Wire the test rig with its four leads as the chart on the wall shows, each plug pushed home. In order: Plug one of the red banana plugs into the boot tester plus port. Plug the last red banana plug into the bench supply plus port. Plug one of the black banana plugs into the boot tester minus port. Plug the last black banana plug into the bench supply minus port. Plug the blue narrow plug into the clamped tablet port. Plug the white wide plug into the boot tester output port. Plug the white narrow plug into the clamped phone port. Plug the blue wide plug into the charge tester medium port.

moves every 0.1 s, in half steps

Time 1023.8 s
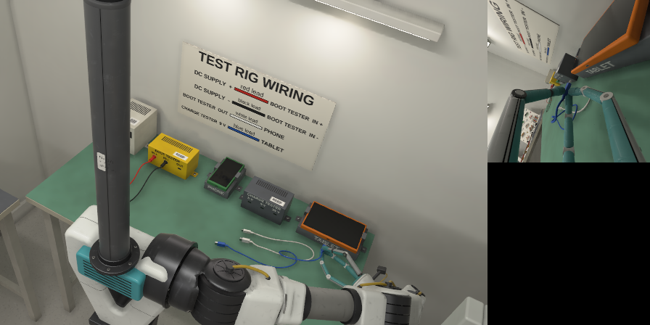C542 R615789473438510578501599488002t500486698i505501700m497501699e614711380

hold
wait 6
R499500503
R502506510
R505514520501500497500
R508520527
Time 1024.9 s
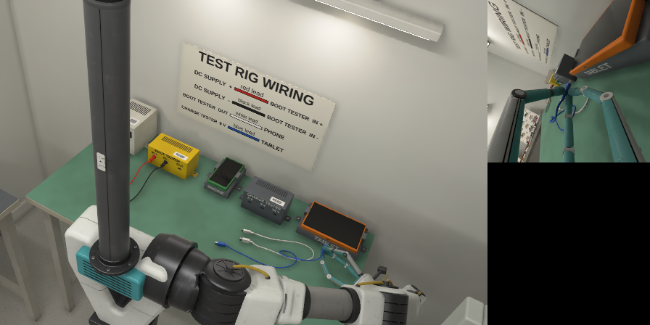C542 R616790474438510578501599488002t500486698i505501700m497501699e613712382

R510522531501500497500
R513518532
R511512528501500497500
R508504523
R503498516
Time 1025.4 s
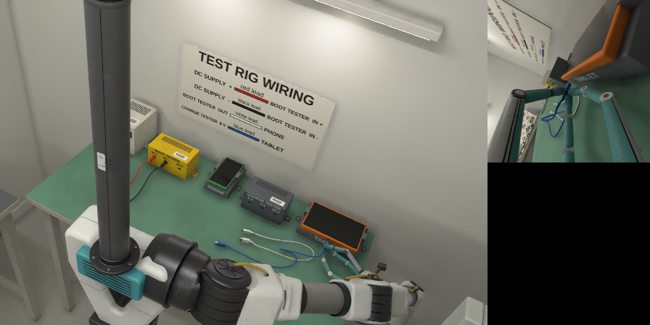C542 R618794480438510578503599489002t500486698i505501700m497501699e609720391

hold
hold
hold
hold
R497496499
R498496501
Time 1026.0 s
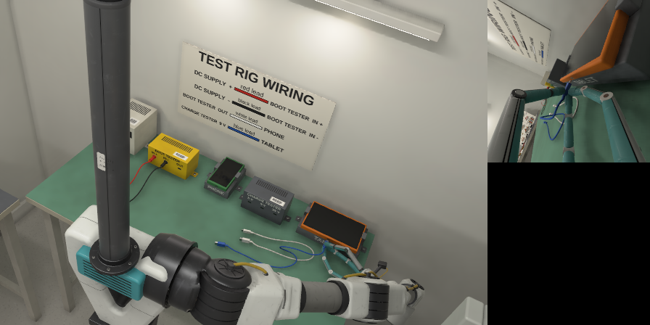C542 R619794481438510578503599489002t500486698i505501700m497501699e609721392

R499498503
R498498505
R498496505
R499494507
R499494507
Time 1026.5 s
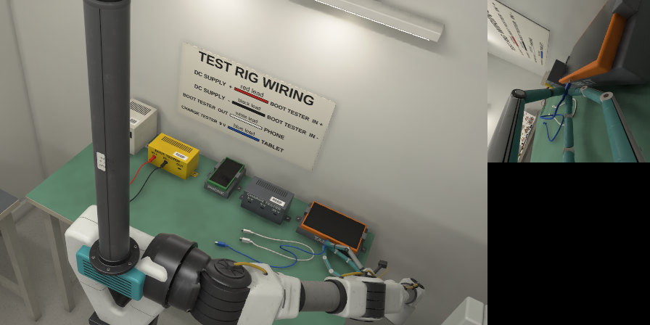C542 R620795482438511578503599489002t500486698i505501700m497501699e608722394

R500494509
Rt500516495i474487487m523487488
Rt500518493i472485484m526486486
Rt500520492i469484483m528484484
hold
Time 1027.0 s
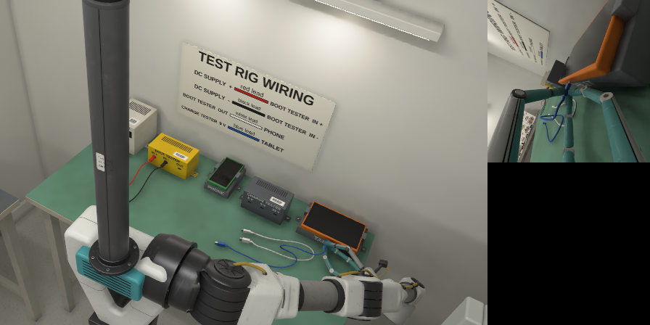C542 R620795483438511578503599489001t500487697i504501700m497502699e607724395

hold
R496494506t500523491i465481479m533481481
R495494509t500524491i464480478m534481480
R496494511
R497492512
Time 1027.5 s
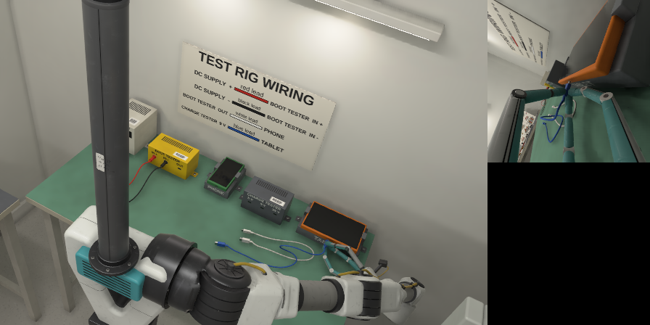C542 R620795483438511578503599489001t500487697i504501700m497502699e606724396

R496492511m534480479
hold
hold
hold
R498492510t500528488i459478473m538478475
R499492512i458477472m539477474
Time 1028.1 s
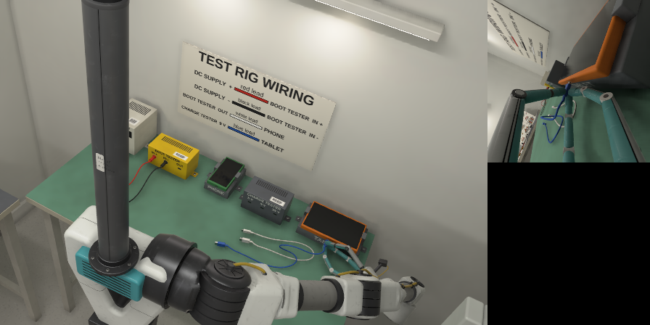C542 R620795483438511578503599489000t500488697i504501700m497502699e606724396

R500490513t500529488
R500490515m540477474
hold
hold
Rt500529488
hold
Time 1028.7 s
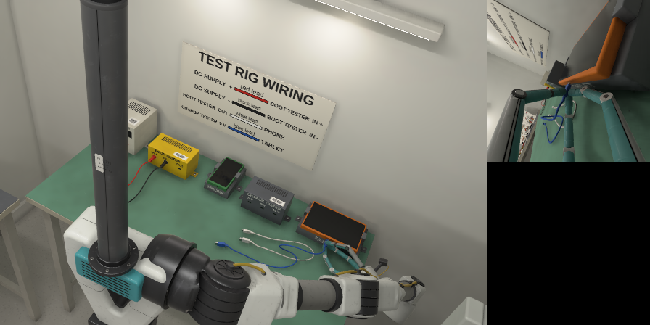C542 R620795484438511577503599489000t500488697i503502699m497502699e606725397

hold
R497490512499502498500
R496488511497502493500
R496486511496502491500
R495486509495502489500
hold
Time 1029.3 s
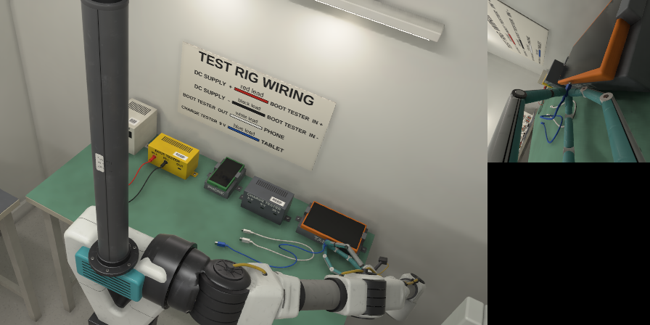C542 R620794484438514577507599487000t500488697i503502700m497502699e608720394

R495492509499502498500
R497496508504502503500
R498498510507502510500
R497500508509502514500
R497500508508502516500
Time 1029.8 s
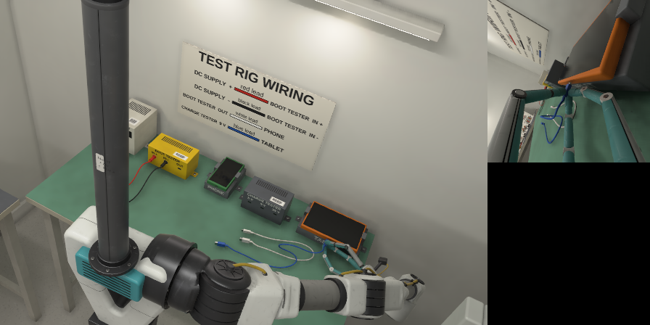C542 R620794484438512577504599488000t500488697i503502700m497502699e607723396

R499498507507502515500
R499496507506502513500
hold
R498490505501502502500
R497488504498502496500
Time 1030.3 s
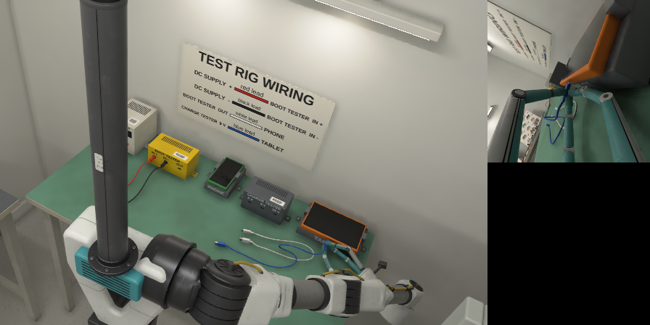C542 R620795484437505578497600491000t500488697i504501700m497502699e599735402

R497484504496502491500
R495484504494502487500
R495482504492502484500
R496486506
R496490506499502498500
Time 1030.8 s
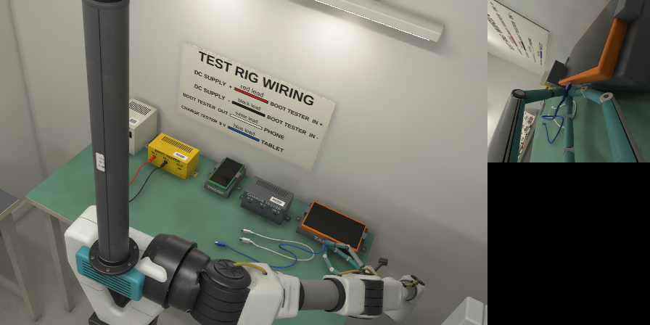C542 R620794484438512578505599488000t500488697i503502700m497502699e608721395

R496496506502502504500
R496496506504502505500
hold
hold
hold
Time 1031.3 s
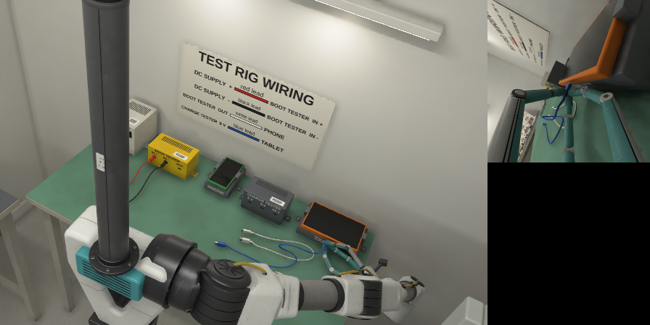C542 R620794484438510578503599489000t500488697i503502700m497502699e607724396

hold
R496492511
R497492512
R498492514
R499492516
hold
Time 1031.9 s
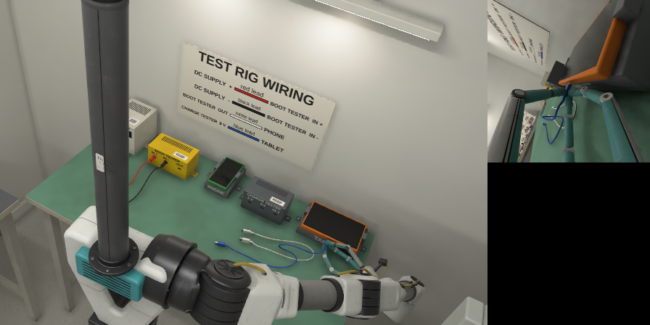C542 R620794484438510578503599489000t500488697i503502699m497502699e606724397

R499490516
hold
hold
R494492505
R491492500
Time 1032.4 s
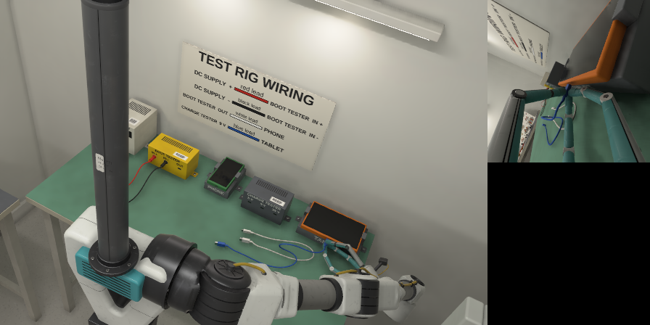C542 R620794484438510578503599489000t500488697i503502700m497502699e606725397

R490492498
hold
hold
hold
hold
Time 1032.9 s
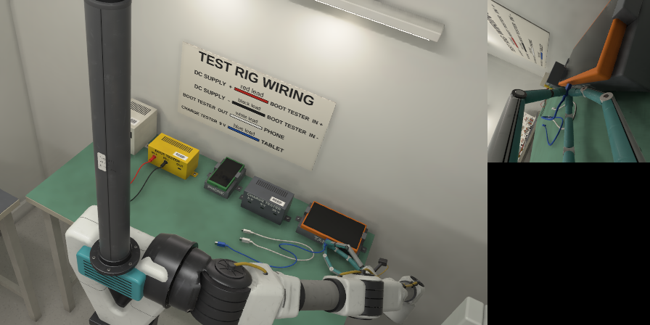C542 R620794484439510578503599489000t500488697i504502700m498502699e607723395

Rt500499499i486493492m511493494
Rt500489500i508505500m491505501
Rt500491499
Rt500490499m493505501
Rt500490501
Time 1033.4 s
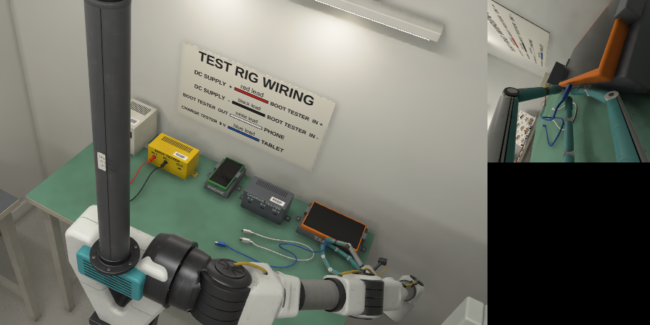C542 R620794484438510578503599489018t500477696i510506699m490506699e607723395

Rt500494502i504502501
Rt500499502i505502501
Ri506503501
Ri507503501
Ri507502501
Ri506501501
Ri506500501
Ri505499501
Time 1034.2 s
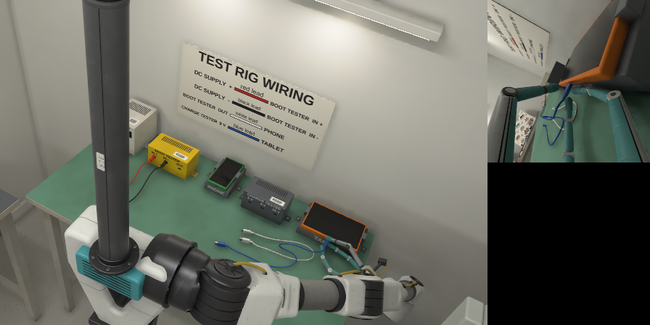C542 R620794484439510578503599489023t500472698i512507700m489507699e607723395

Ri504498501
R498494496
R508490485i503498501
R517484470
R519462451i501499501
R507444444t500499500i498501500
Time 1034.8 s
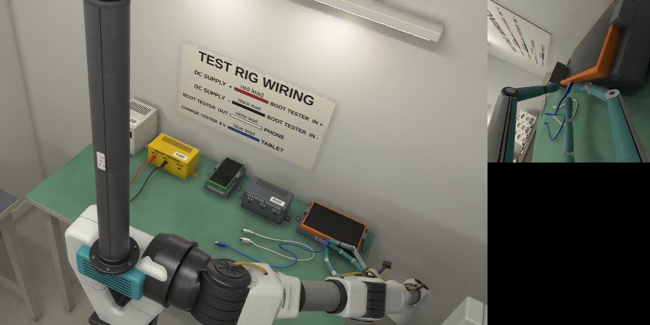C542 R623792480439510578503599489024t500472698i514505701m489507699e608722393

R460442461t500498501
R406454488t500497501i498501499
R364470515
R345476528
R341480532
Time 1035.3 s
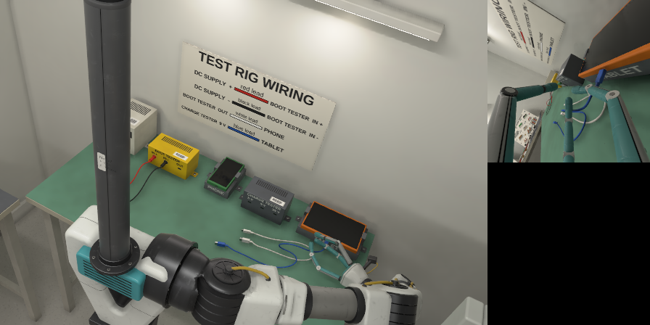C542 R604785480439510579503599490025t500470699i512506700m489507699e615706378

R344482531
R357484529
R375486525
R413490516
hold
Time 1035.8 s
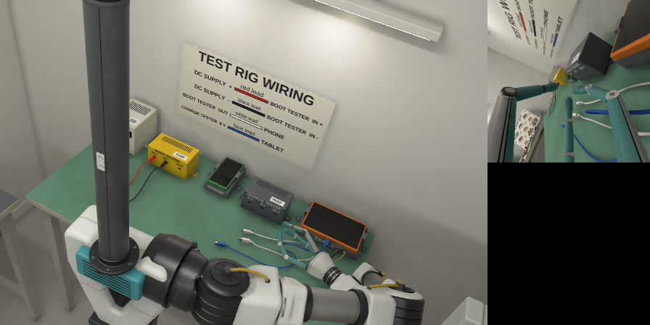C542 R580783485439510578503599489025t500470699i512506700m489507699e616702375

hold
Rt500499500
hold
R497496499
hold
R497494504
R498494514503504496500
R498490529503510492500
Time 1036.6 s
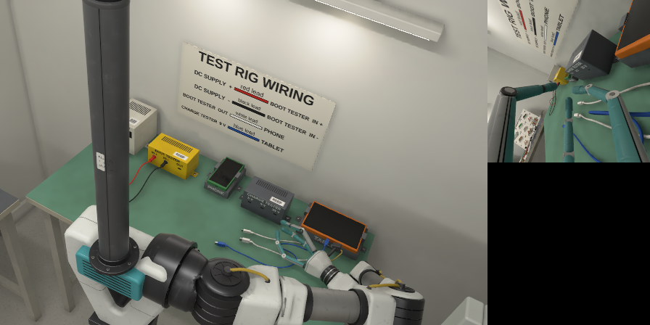C542 R579782486439510578503599489026t500469699i512506700m489507699e616702375

R500486547505518487500
R502480561507524481500
R502476572506528475500
R503474578503532472500
R500474580498534468500
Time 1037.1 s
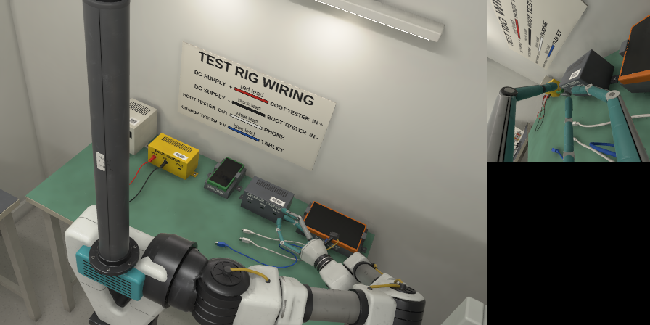C542 R581780498453514587514599492026t500469699i512506700m489507699e616702375

R497474574492534464500
R489476562485530463500
R477478546478524462500
R464480528471514461500
R449484508464506461500
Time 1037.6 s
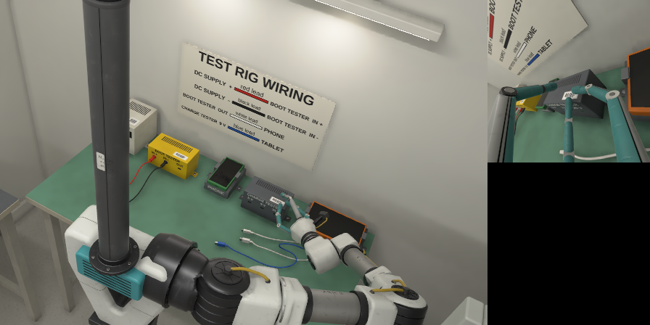C542 R580777510475531592535591478026t500469699i512506700m489507699e616702373

R437486488461496463500e502490495
R425486467459486464500e501494493
R416486448458478467500e503488492
R408482435460470470500e502486495
R408480426461466474500e501490493
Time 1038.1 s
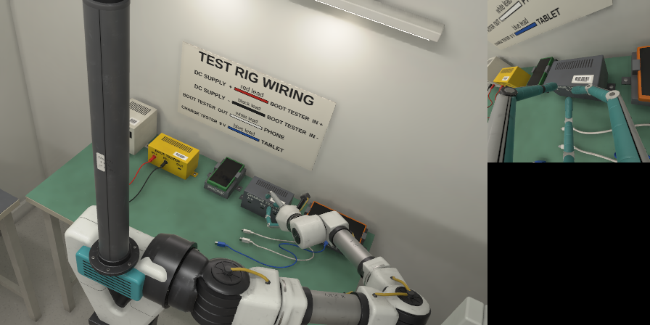C542 R568776504479559578557572460026t500469699i512506700m489507699e616700372

R415480422466464478500e500494491
R426480426470464483500e500498491
R438482434474468488500e502496490
R454484449481474491500e501498493
R470488463e500498491
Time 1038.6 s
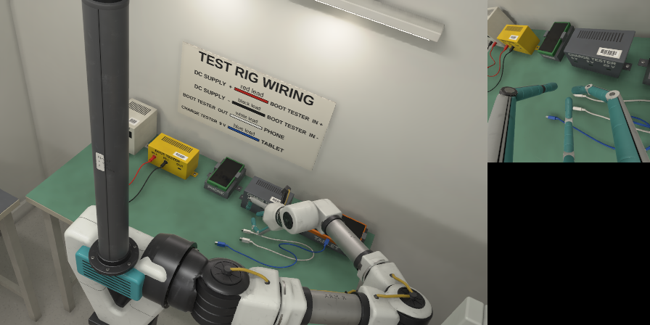C542 R554774489472576559573557462026t500469699i512506700m489507699e617699371

R482492480494490496500e499502494
hold
hold
hold
hold
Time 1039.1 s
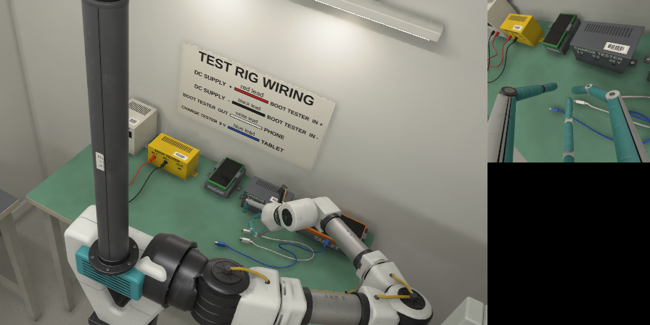C542 R552773487471578556576554464026t500469699i512506700m489507699e617699371

hold
hold
R497500499
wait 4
R498500501501492497500
R501504502501480493500
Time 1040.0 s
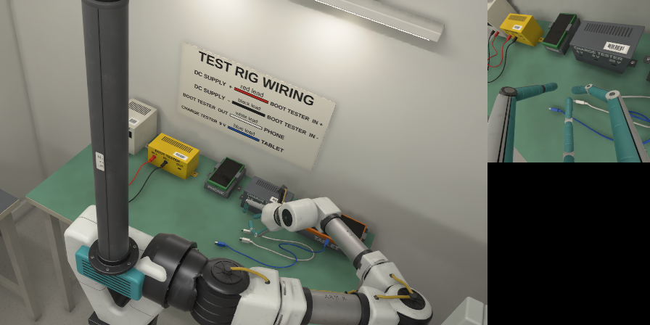C542 R553774487471578556576554464026t500469699i512506700m489507699e617700371

R505508502501466488500
R506512504501454484500
R511516504501442479500
R511518504502432475500
R511520506502426475500
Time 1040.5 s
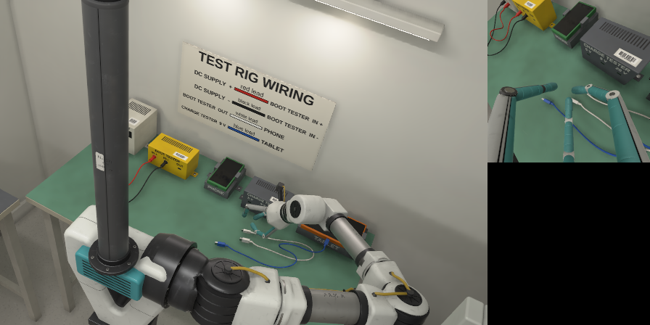C542 R554777487464581546589545490026t500469699i512506700m489507699e616701374

R510520507503422472500
R510520507503422474500
R510518507505422473500
R511518506511422477500e492506545
R512520503517422479500e494508534
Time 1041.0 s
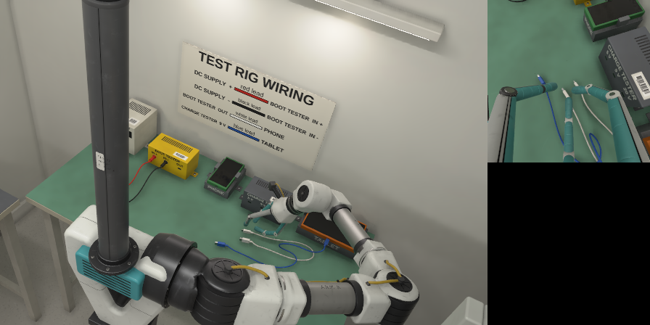C542 R556781487459587528588529538026t500469699i512506700m489507699e615704384

R512522503520422482500
R512522503522422485500
R511522504524422485500
R511522504525424486500
R510520502523430487500
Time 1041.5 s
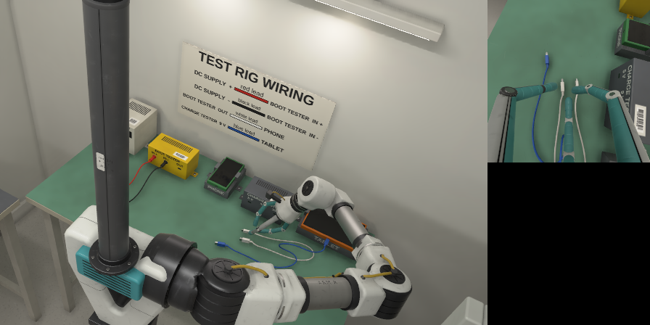C542 R559786487456588518558513580026t500469699i512506700m489507699e613707389

R509518500519438489500
R507514501515450491500
R503508501512462492500
R501504502506476495500
hold
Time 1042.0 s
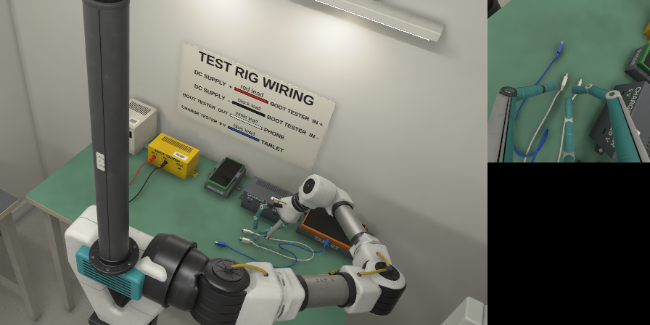C542 R561789487456589513529501596026t500469699i512506700m489507699e612709393

hold
R497498499502498499500
hold
hold
Ri494497500m506497500
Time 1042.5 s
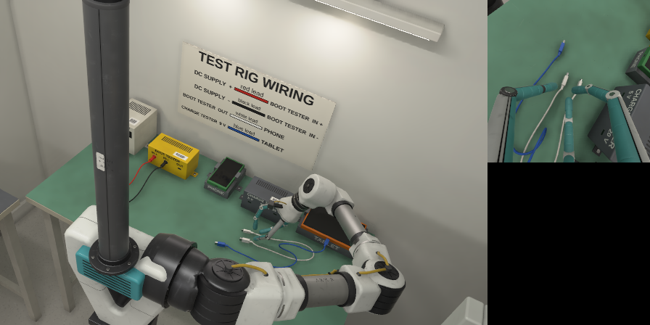C542 R561789488456589512527500596026t500469699i512506700m489507699e612709393

hold
hold
hold
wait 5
R491506500
R485516500
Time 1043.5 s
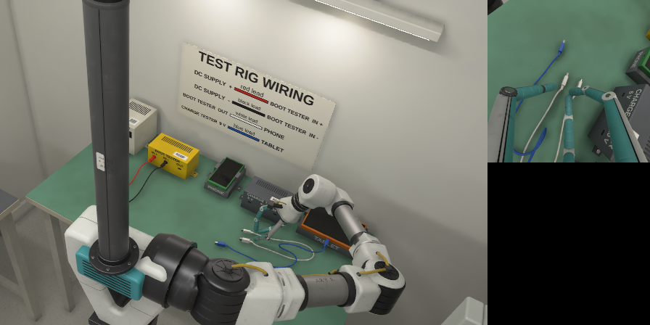C542 R561790488456589512527500596017t500469699i506503700m494504700e612709393

R475530503500498500500
R469540504
R467546504500496500500
R473546504
R483542501e492514512
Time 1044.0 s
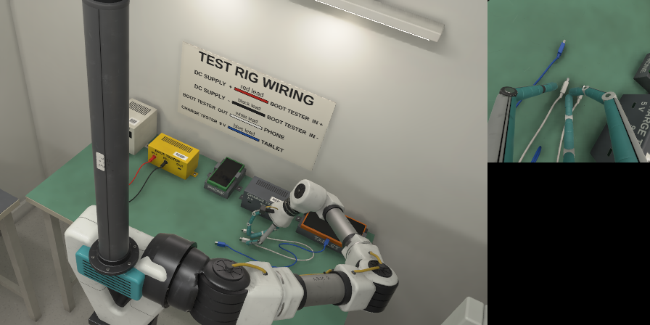C542 R556798488456589511525500597017t500469699i506503700m494504700e610713396

R489534501
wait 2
Rm499500501
R496502497
Rm497500502
Rm496500503
Rt500502501i496499500m501499501
Rt500504500i495498499m502498500
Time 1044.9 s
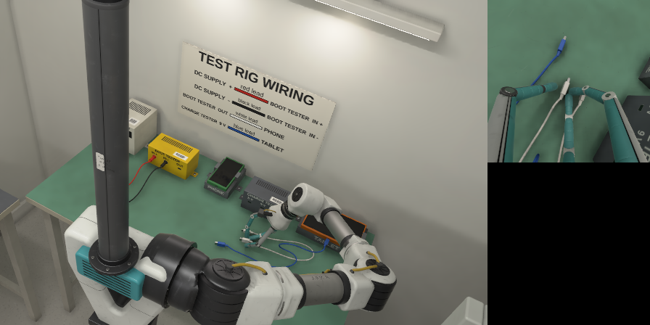C542 R555801489456589512525500597016t500469699i507503700m496503699e610714397

R495502498t500505500
Rt500506500i496499499
Rt500505500i496499499
Rt500505500
Rt500505500
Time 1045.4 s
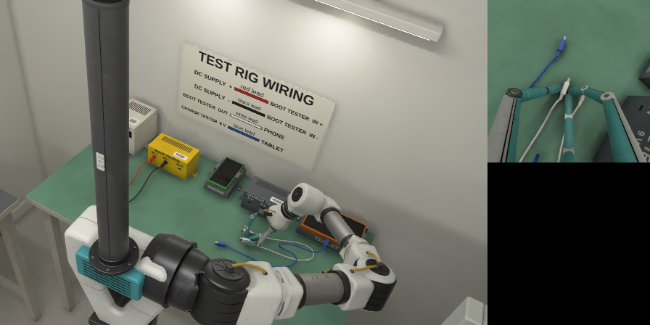C542 R555801489456589512525500597009t500477700i506502701m496502699e610714397

Rt500505500
Rt500505500m500500501
Rt500505500
Rt500506498i489495496m508496497
Rt500518493i474486487m523487488
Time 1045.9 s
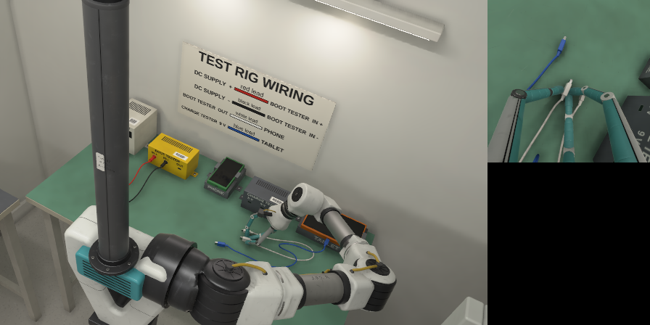C542 R555801489456589512525500597005t500483700i505502701m496502699e610714397

Rt500529487i460478475m537478477
R496500497t500531486i457476472m540477474
Rt500531486
Rt500523491i465481480m531481482
Rt500520493i468482482m528483484
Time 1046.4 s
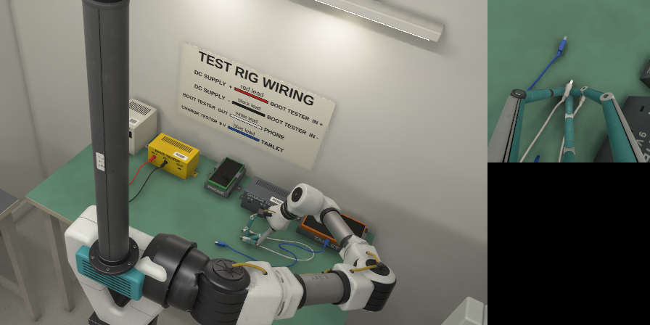C542 R555801488456589511525500597001t500486698i504502700m498502698e610714397

hold
hold
R491480500500502500500
R479462503498506501500
R449450508496514502500
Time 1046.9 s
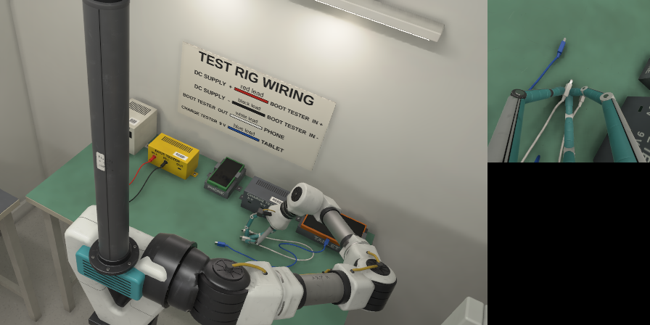C542 R554800488456589512526500597002t500486698i504502700m498502699e610713397

R417448512493522503500
R382454517489532505500
R362458525487540506500
R355462534484552508500
R357464544481564511500e467490577
